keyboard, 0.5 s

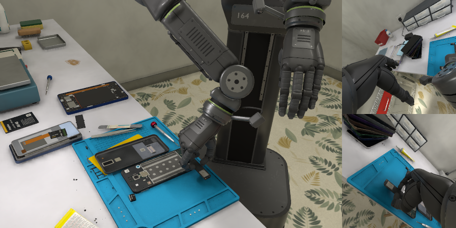R 57 477 514, -1 100 -1, -85 -1 -52, 7, tips 15 25 90, 15 51 92, 6 38 53, -8 34 48, -18 34 44. L 200 282 486, 0 100 0, 23 0 97, 81, tips 13 10 103, 18 -89 104, 3 -90 105, -11 -90 102, -24 -88 86. Camera 502, 0 55 83, 100 0 0

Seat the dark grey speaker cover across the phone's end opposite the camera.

R> a17 f14 w39 e1 x7 middle 0 0 -1 ring -1 1 -1 little 0 1 -1
